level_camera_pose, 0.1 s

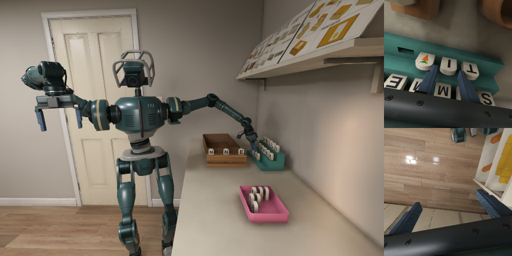R -509 128 664, 0 100 0, 95 0 32, 110. L 444 431 1206, 32 95 -1, 3 0 100, 41. Base. Camera 1315, -1 21 98, 100 2 0
R373532416500600500595500532110 L611608551532595499503500600041 B500500500

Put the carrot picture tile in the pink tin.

L611605545527596499503500600041
